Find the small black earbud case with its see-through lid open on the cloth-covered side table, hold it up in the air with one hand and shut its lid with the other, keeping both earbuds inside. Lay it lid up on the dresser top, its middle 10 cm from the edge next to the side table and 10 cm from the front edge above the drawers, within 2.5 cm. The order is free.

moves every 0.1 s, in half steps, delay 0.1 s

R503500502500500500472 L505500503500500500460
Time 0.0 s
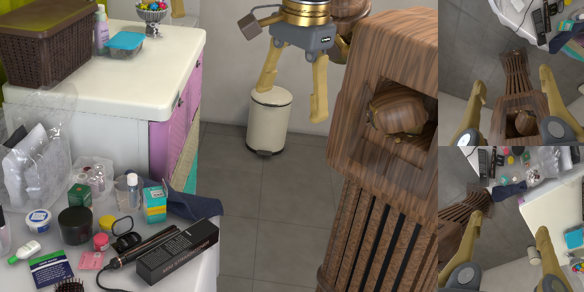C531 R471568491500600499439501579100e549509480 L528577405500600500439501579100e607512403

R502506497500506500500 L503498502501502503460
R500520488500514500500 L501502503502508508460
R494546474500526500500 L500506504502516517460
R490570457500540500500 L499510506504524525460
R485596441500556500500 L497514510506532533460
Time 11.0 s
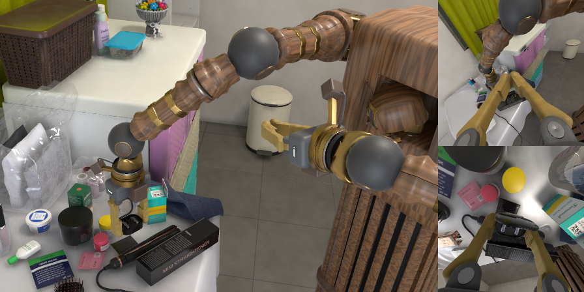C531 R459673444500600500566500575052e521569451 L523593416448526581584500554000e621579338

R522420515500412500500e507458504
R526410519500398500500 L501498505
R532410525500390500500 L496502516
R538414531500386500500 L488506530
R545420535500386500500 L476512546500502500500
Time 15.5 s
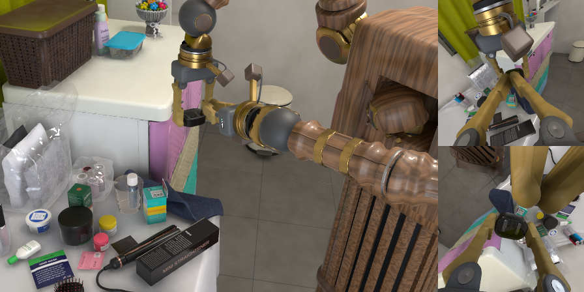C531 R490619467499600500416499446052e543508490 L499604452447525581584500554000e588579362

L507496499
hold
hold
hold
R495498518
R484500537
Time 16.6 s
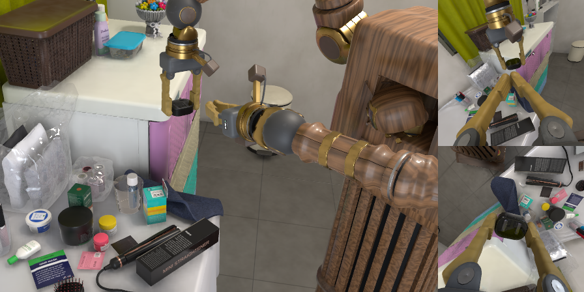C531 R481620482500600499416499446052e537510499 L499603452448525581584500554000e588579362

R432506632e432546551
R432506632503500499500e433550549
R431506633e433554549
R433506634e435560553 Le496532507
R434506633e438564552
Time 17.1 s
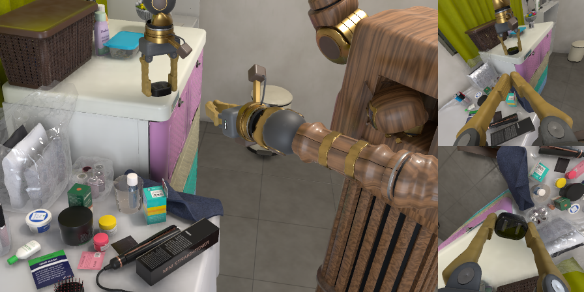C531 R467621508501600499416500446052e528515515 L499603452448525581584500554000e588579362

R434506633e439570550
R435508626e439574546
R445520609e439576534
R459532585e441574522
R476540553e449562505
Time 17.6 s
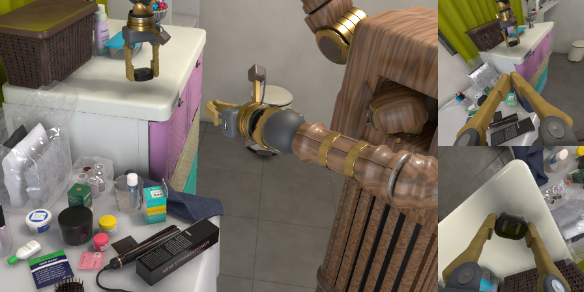C531 R452625534501600500416501446052e519528531 L499603452448526581584500554000e588579362

R491540525e456552493
R500534509e463540484
R503526502
R504514500
R504506500
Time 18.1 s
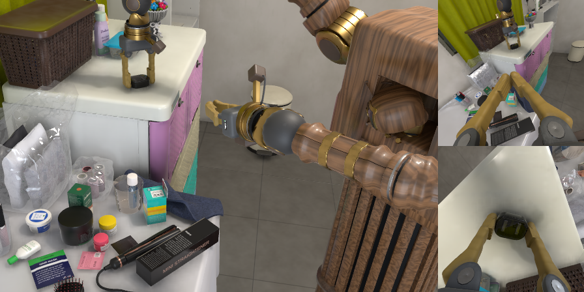C531 R451632537501600500416501446052e516532532 L499603452448525581584500554000e588579362

hold
hold
R503504502
R503506502
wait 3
R503506502501500498526
hold
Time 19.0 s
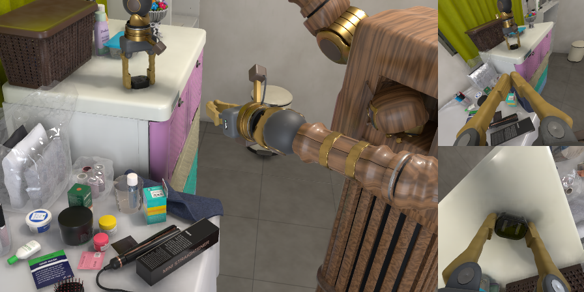C531 R451632537500600500416500446052e516533533 L500603452448525581584500554000e588579362

hold
hold
hold
hold
R503496502
R503482502
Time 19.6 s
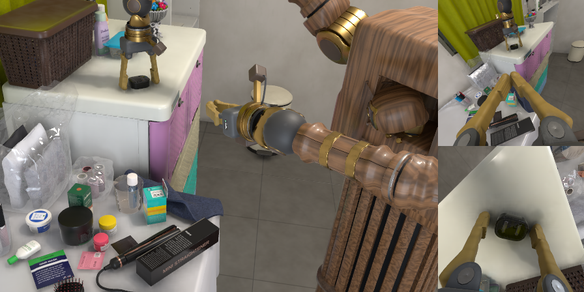C531 R451633537500600500416500446078e515533533 L500603452448525581584500554000e588579362

R501458503
R502428501500500500500
R503408502
R505400503
R503408502
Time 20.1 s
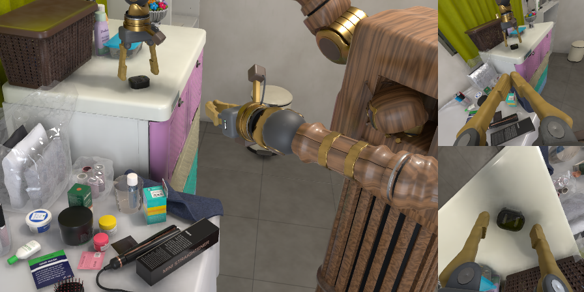C531 R451622537500600500416500446078e520527532 L499603452448525581584500554000e588579362

R503424502
R503446502
hold
hold
hold
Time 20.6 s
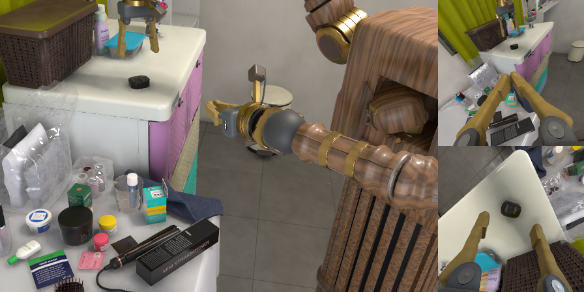C531 R451610537500600500416500446078e523524532 L499603452448525581584500554000e588579362

R503496502
hold
hold
hold
hold
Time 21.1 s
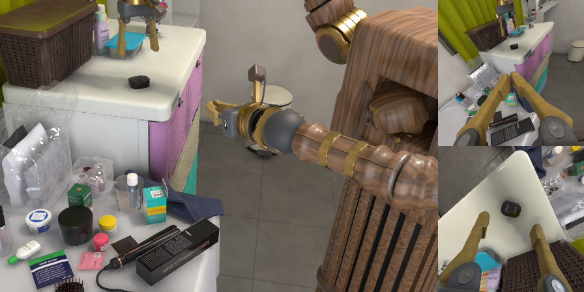C531 R451610537501600500416500446078e523524532 L499603452448525581584500554000e588579362

hold
hold
hold
hold
hold
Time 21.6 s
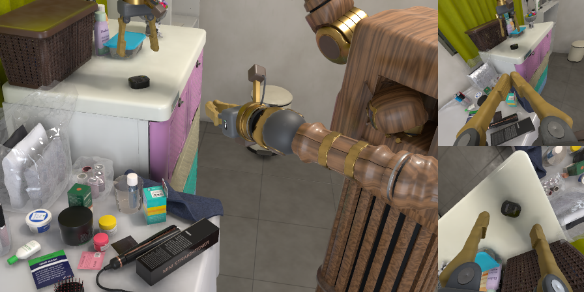C531 R451610537501600500416500446078e523524532 L499603452448525581584500554000e588579362

done
